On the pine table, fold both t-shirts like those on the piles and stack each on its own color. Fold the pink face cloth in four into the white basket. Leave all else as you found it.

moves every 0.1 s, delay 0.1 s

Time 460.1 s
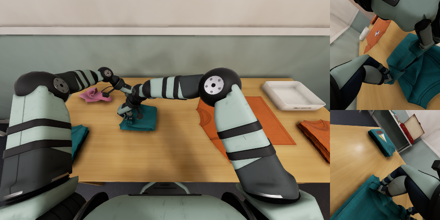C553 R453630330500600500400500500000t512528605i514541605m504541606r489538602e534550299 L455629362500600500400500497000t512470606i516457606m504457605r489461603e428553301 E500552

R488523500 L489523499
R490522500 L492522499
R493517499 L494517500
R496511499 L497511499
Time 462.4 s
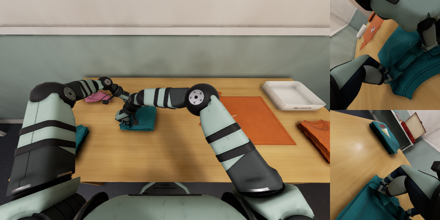C553 R448640331500600500400500500001t512528605i516541605m504542606r489540602e530562302 L450639362500600500400500497001t511471605i514457605m504456604r489459602e427561303 E500552

R494500498t501485500i502524501m499526501r498527501 L495500498t501516499i503479500m500480501r500474501
R492501498500501500500t501483500i502524499m500521500r500519499 L492501498t501520500i503478499m500482501r500481500
R492501498t500488500i501513497m500511499r501508498 L491500498t500513500i501487498m500490500r501490498
R492500499t500495500r502502499 L491500498t500505500m500496500
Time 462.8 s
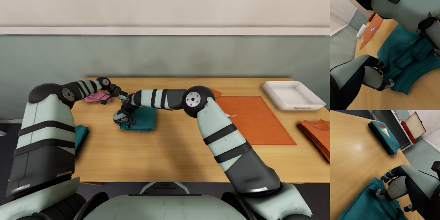C553 R444641330500600500400500501040t513513604i518565605m504566605r489565602e527563301 L447640362500600500400500497040t513487605i518434605m503435606r489435602e425562303 E500552

R492499499t500499500i500501500 L491499499500500501500i500499500r501499499
R492499499500500501500 L491499499i500501500
R492499499e493512499 L491498499
R493499499e492514499 L492498498
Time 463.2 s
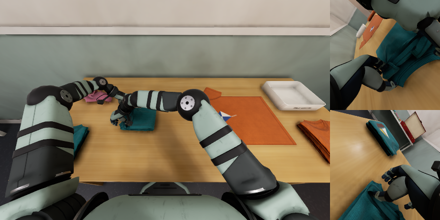C553 R440641331500600500400500501041t513513604i518566605m504566605r490566603e524566300 L442640362500600500400500497041t513488605i518434605m503434606r490434602e423564302 E500552

R495498499e496513500 L495499498
R498498499500500500500e497511500 L498499498
Re498507500
hold
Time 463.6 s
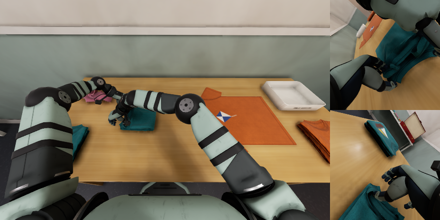C553 R439640331500600500400500501040t513513604i518566605m504566605r490566603e523569300 L441640362500600500400500497041t513488605i518435605m503434606r490434602e422564302 E500552

hold
R501500498
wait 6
R500494499e497506499 L499493498
R499487499e497505499 L497487498
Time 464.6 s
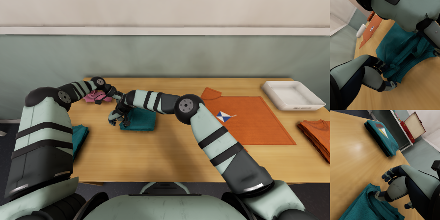C553 R439641330500600500400500501040t513513604i518566605m504566605r490566603e523570300 L441640362500600500400500497041t513488605i518435605m503434606r490434602e422564302 E500552

R500482498e498500499 L497482498
R503481498501499500500e502492500 L501481498
R512483499e511489504 L511482498
R524487499 L523487497
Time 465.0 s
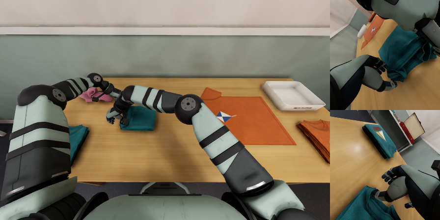C553 R440634330500600500400500500040t513513604i518566605m504566605r490566603e525567301 L441633362500600500400500497041t513488605i518435605m503434606r490434602e422559301 E500552

R535490498 L535490498
R541492497 L542493498
R541495497 L542495497
R539497498 L539497496500500499500
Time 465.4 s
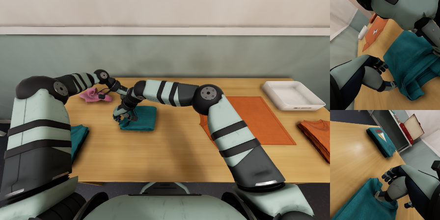C553 R453630330500600500400500500040t513513604i518566605m504566605r490566603e542562306 L454629361499600500400499497041t513488605i518435605m503434606r490434602e430553301 E500552

R536500498 L536499496
R535502498e533502504 L534502497
R534503498e532505503 L534503497
R534504498 L535504497
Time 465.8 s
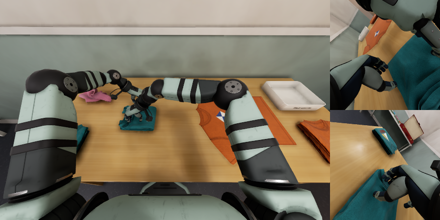C553 R470631330500600500400500500040t513513604i518566605m504566605r490566603e556562307 L471630361500600500400500497041t513488605i518435605m503434606r490434602e438551303 E500552

R533506498 L533505497
R529507498 L529507497
R522506498 L522506497
R515504498 L515504497
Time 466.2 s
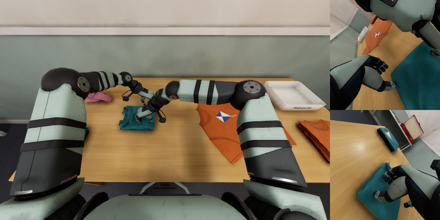C553 R480633329500600500400500500040t513513604i518566605m504566605r490566603e567563307 L481632360500600500400500497041t513488605i518435605m503434606r490434602e444551304 E500552

L507502498
R502500499 L502500499
hold
hold
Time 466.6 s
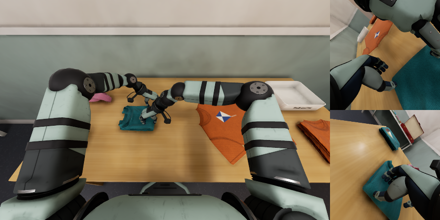C553 R483634329500600500400500500040t513513604i518566605m504566605r490566603e569563307 L484633360500600500400500497041t513488605i518435605m503434606r490434602e446552304 E500552

hold
hold
R500499499
L499499499
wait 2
R500499499
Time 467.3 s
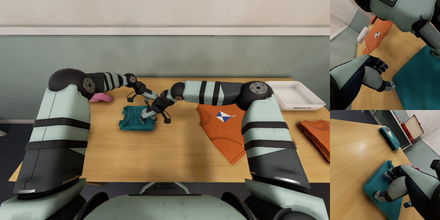C553 R483634329500600500400500500040t513513604i518566605m504566605r490566603e568563307 L484633360500600500400500497041t513488605i518435605m503434606r490434602e445552304 E500552

hold
R500500499t500502500i500499500r500498500 L501500498t500498500m500501500r500502500
R500502499t500507500i500496500m500498500 L500503498t500493499i500503500m500502499
R500506500t500501500i500498500m500499500 L500506499t500498500i500501501m500502500r500501500
R499510500t500505500i500497500m500498500 L500509499t500495499i500503500
R499512499t500499500i500501500 L500511499t500501500i500501500
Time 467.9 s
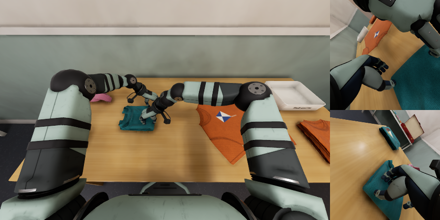C553 R482637329500600500400500500034t513517604i518562605m504564605r490564603e568564307 L484636360500600500400500497034t513483604i518437605m503436605r490436602e445553305 E500552

R499514499t500499500 L500514499t500501500i500500499
R499514500500501500500i500501500 L500514499i500499500
R499513500 L500513499500500501500
R499510499 L500510499
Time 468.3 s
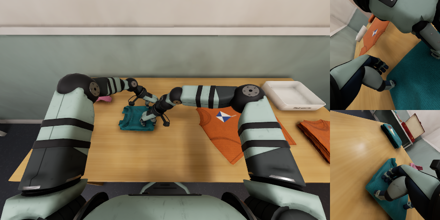C553 R482643329500600500400500501036t513515604i518564605m504564605r490564603e567568308 L484642360500600500400500497035t513484604i518436605m503436605r490436602e446557306 E500552

R500507499 L500507499
R500504499 L500504498
hold
L501500499
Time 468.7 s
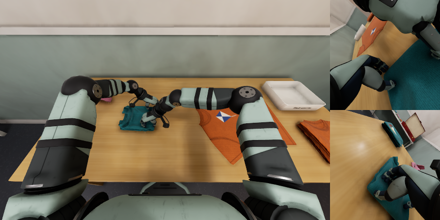C553 R482645329500600500400500501036t513515604i518563605m504563605r490564603e566569308 L483644360499600500400499497036t513484604i518436605m503436605r490436602e446558306 E500552

Lt500501500
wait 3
R500500499 L500500498
R500502499 L500501498
R500503499 L500503499
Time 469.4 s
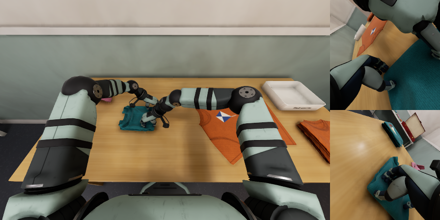C553 R482645329500600500400500501036t513515604i518563605m504563605r490564603e566569308 L484644360499600500400499497036t513485604i518436605m503436605r490436602e446559307 E500552

R501503499 L500503499
R501504499 L500503499
R501504499 L500504498
R500503499 L500504498
